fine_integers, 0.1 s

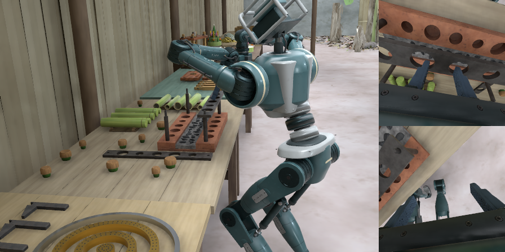R 358 -213 969, 0 0 -100, 0 -100 0, 110. L 359 17 920, 32 20 -93, -51 86 1, 49. Base. Camera -807 1448 1350, 65 -70 -30, -74 -67 -5
35772,-21307,96928,-31415,9,0,11000,35867,1695,92015,-7230,26707,1538,4916,0,0,0

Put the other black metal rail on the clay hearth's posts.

35766,-21305,96936,-31416,13,-5,11000,35305,1806,95518,-8663,26389,1718,4916,-8,-12,0
